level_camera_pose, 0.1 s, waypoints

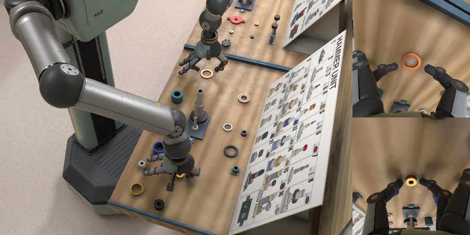R 6 1126 677, 3 98 21, -98 -1 20, 35, tips 0 -27 145, 23 102 129, 0 25 146, -23 102 129. L 112 1120 1126, 0 100 -1, 100 0 -4, 55, tips 0 37 134, 23 -98 133, 0 -35 135, -23 -98 133. Camera 1945, 0 78 62, 100 0 0
R502782419503598521402499520035t500500500i500500500m500500500r500500500 L528780532500600499600500496055t500500500i500500500m500500500r500500500

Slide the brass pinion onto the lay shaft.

R502782419504597522402499521031t500503500i500500499m500497500 L528780532501600499600499496056i500496496r500496496
